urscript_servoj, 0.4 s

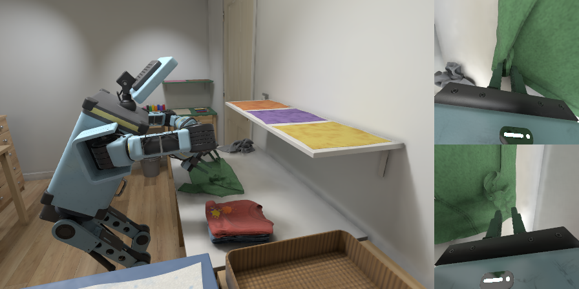R joints 132 22 -113 136 -141 94 23, 464 -79 98, 77 -2 -63, 63 13 76, 21. L joints 109 45 -91 111 49 -74 -16, 581 198 29, 53 1 -85, -85 -1 -53, 18. Torso joints 360. Base. Camera 238 -1144 598, 24 92 -33, 97 -25 -1
servoj([2.3033, 0.3796, -1.9787, 2.3707, -2.4622, 1.6424, 0.4040]) # right
rq_move(206) # right
servoj([1.9035, 0.7861, -1.5863, 1.9420, 0.8475, -1.2842, -0.2863]) # left
rq_move(212) # left
set_torso([0.360])
set_base([0.000, 0.000, 0.0000])

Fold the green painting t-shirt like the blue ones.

servoj([2.3516, 0.4182, -1.9399, 2.2901, -2.2819, 1.4597, 0.1403]) # right
rq_move(220) # right
servoj([1.9172, 0.8053, -1.5847, 1.9804, 0.8583, -1.2971, -0.2830]) # left
rq_move(205) # left
set_base([0.000, 0.000, -0.0001])
